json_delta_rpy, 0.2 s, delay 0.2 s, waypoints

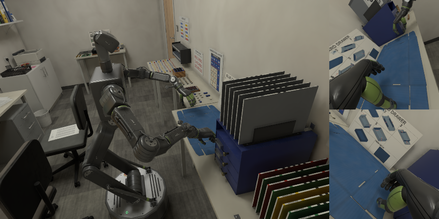R 525 -249 60, 28 8 -96, 93 23 29, 29, tips 15 25 124, 21 69 125, 4 69 125, -12 70 122, -28 72 110. L 524 166 93, 12 -24 -96, -47 84 -27, 88, tips 15 4 125, 21 -98 125, 4 -99 125, -12 -99 122, -28 -99 105. Base. Camera 180 -1100 834, 11 86 -50, 98 -19 -10

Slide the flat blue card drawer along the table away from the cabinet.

{"right": {"position": {"x": -0.5, "y": -0.4, "z": 1.3}, "rotation": {"roll": 0.0, "pitch": 0.0, "yaw": -0.1}, "grip": 0.32, "thumb": {"thumb_x": -0.3, "thumb_y": -1.6, "thumb_z": 0.3}, "index": {"index_x": 0.0, "index_y": 1.1, "index_z": 0.1}, "middle": {"middle_x": 0.0, "middle_y": 0.8, "middle_z": 0.1}, "little": {"little_x": 0.1, "little_y": -0.1, "little_z": 0.0}}, "left": {"position": {"x": 3.9, "y": -0.7, "z": -20.0}, "rotation": {"roll": -0.8, "pitch": -1.5, "yaw": -5.0}, "grip": 0.91, "thumb": {"thumb_x": 0.2, "thumb_y": 0.1, "thumb_z": 0.0}, "index": {"index_x": 0.0, "index_y": 0.2, "index_z": 0.7}, "middle": {"middle_x": 0.0, "middle_y": 0.6, "middle_z": 0.0}, "ring": {"ring_x": 0.0, "ring_y": 0.2, "ring_z": 0.0}, "little": {"little_x": 0.0, "little_y": 0.0, "little_z": 0.4}}, "base": {"forward": 0.7, "left": -0.2, "turn_left": 0.0}}
